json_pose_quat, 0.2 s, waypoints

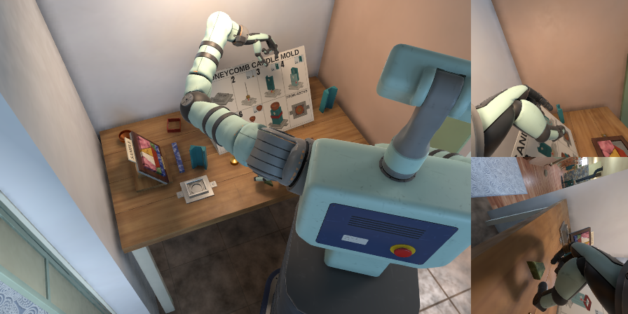R 272 274 18, 44 29 -85, -51 86 3, 25, tips 13 14 91, 13 66 92, 5 37 62. L 514 323 335, -21 -55 -81, -81 56 -17, 21, tips 13 -16 104, 13 -63 105, 5 -36 62. Base. Camera -469 209 1077, 60 14 -79, 23 -97 0
{"right": {"position": [0.272, 0.274, 0.018], "rotation": [0.263, -0.249, 0.928, 0.087], "gripper": 0.025, "thumb": [0.013, 0.014, 0.091], "index": [0.013, 0.066, 0.092], "middle": [0.005, 0.037, 0.062]}, "left": {"position": [0.514, 0.323, 0.335], "rotation": [0.226, 0.418, -0.854, 0.212], "gripper": 0.021, "thumb": [0.013, -0.016, 0.104], "index": [0.013, -0.063, 0.105], "middle": [0.005, -0.036, 0.062]}, "base": [0.000, 0.000, 0.000]}

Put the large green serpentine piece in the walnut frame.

{"right": {"position": [0.270, 0.273, 0.007], "rotation": [0.262, -0.251, 0.928, 0.088], "gripper": 0.022, "thumb": [0.013, 0.016, 0.091], "index": [0.013, 0.063, 0.091], "middle": [0.005, 0.036, 0.062]}, "left": {"thumb": [0.014, -0.016, 0.104], "index": [0.013, -0.062, 0.105], "middle": [0.005, -0.036, 0.063]}}
